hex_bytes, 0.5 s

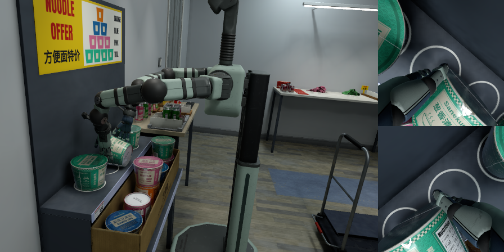R -308 457 1246, -20 48 -85, -6 86 50, 35, tips 57 74 73, 28 116 86, 5 127 88, -18 119 84. L -328 447 1166, 11 32 94, 7 -95 31, 35, tips 58 -74 72, 28 -119 84, 5 -124 91, -19 -120 84. Base. Camera 773, 2 29 96, 100 -7 0

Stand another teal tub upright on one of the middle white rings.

82D7A58C78367B588AADA8008008008098177E68016FB8BA8236F18C684385E8D57FE7C17509CE8008008007F18748648007DD7DC81A8D58A8800800800
